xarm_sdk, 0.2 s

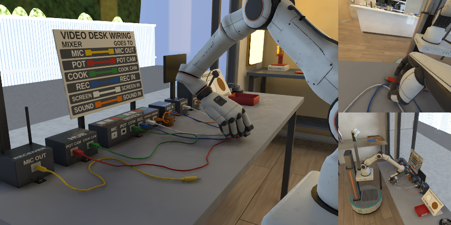R 506 -302 11, -9 -42 -91, -98 18 2, 13, tips 24 42 155, 25 91 156, 9 61 105, -14 57 94, -30 55 84. Base. Camera -19 665 372, 65 -72 -25, -74 -67 0
arm.set_servo_cartesian([506.2, -301.7, 11.3, 179.0, -25.2, -100.0])
arm.set_gripper_position(81)
arm.move_thumb(24.1, 41.7, 154.9)
arm.move_index(24.8, 90.9, 156.3)
arm.move_middle(9.2, 61.3, 105.2)
arm.move_ring(-13.7, 56.9, 94.2)
arm.move_little(-30.0, 55.4, 84.4)
base.move(0.0, 0.0, 0.0)

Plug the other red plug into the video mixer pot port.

arm.set_servo_cartesian([505.6, -304.8, 0.5, 179.4, -25.3, -100.0])
arm.move_thumb(24.1, 41.8, 154.9)
arm.move_index(24.8, 90.7, 156.1)
arm.move_middle(9.2, 61.4, 105.4)
arm.move_ring(-13.7, 56.8, 94.0)
arm.move_little(-29.6, 55.4, 84.5)
base.move(0.1, 0.0, 0.0)
